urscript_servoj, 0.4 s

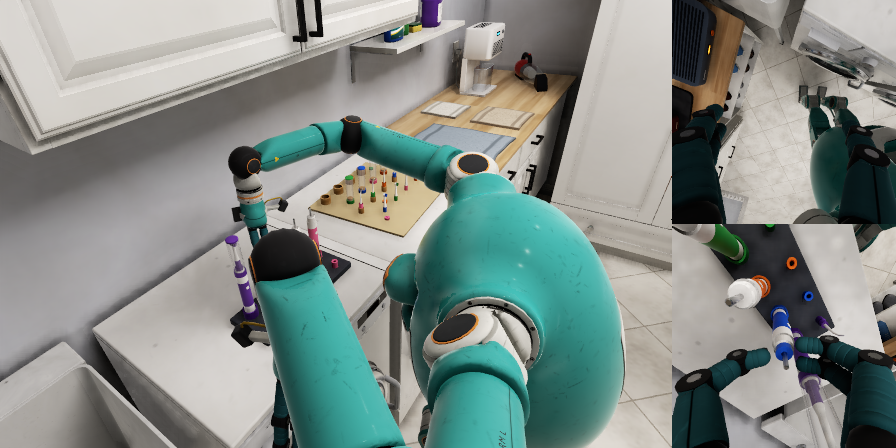R joints 103 50 -72 86 -79 89 110, 522 -99 172, 1 9 -100, -62 78 7, 24, tips 0 -22 130, 12 19 130, -12 19 131. L joints 70 112 -20 136 -49 100 -34, 246 312 277, 0 1 -100, 0 -100 -1, 126, tips 0 75 145, 12 -74 147, -12 -74 147. Torso joints 465. Base. Camera 94 605 772, 25 -79 -55, -96 -26 -7
servoj([1.7916, 0.8726, -1.2542, 1.4998, -1.3868, 1.5591, 1.9201]) # right
rq_move(206) # right
set_thumb([0.000, -0.022, 0.130]) # right
set_index([0.012, 0.019, 0.130]) # right
set_middle([-0.012, 0.019, 0.131]) # right
servoj([1.2169, 1.9529, -0.3496, 2.3706, -0.8638, 1.7441, -0.5964]) # left
rq_move(0) # left
set_thumb([0.000, 0.075, 0.145]) # left
set_index([0.012, -0.074, 0.147]) # left
set_middle([-0.012, -0.074, 0.147]) # left
set_torso([0.465])
set_base([0.000, 0.000, 0.0000])

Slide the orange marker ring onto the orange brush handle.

servoj([1.8507, 0.8976, -1.2228, 1.4798, -1.3370, 1.6314, 1.9077]) # right
rq_move(199) # right
set_thumb([0.000, -0.023, 0.129]) # right
set_index([0.012, 0.021, 0.131]) # right
set_middle([-0.012, 0.022, 0.131]) # right
servoj([1.2175, 1.9493, -0.3487, 2.3708, -0.8646, 1.7462, -0.5929]) # left
